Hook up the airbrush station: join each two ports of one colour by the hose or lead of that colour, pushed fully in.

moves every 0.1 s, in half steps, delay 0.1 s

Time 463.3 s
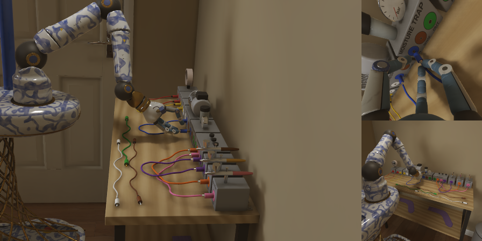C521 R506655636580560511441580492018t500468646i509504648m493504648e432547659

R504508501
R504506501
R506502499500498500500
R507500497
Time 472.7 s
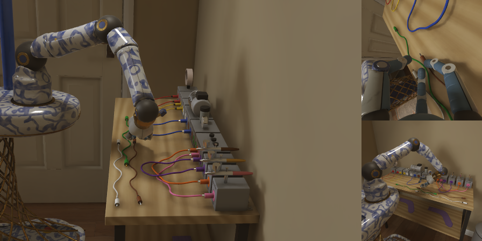C521 R470655615486564575511577437024t500468646i512507647m488507647e440561611

R491524523500514500500
R494526509500512500500
R500522502500510500500
R511512498500510500500
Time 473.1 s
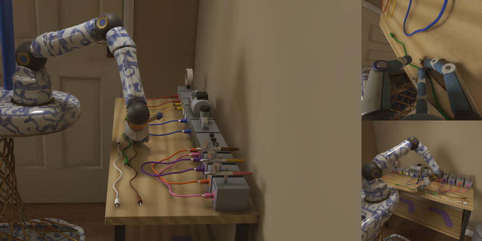C521 R469659620494564576505577436024t500468646i512507647m488506646e440559613

R521506498500514500500m501501500
R525502499500516500500
R525502499500516500500m501502501
R514500491500510500500m501502501
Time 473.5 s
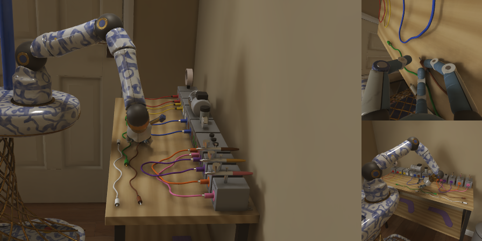C521 R473660620502564577498577436024t500468646i512507647m488506646e440560612

R504498482m502503501
R500502480
R498508481m500500499
R498512483m499498499
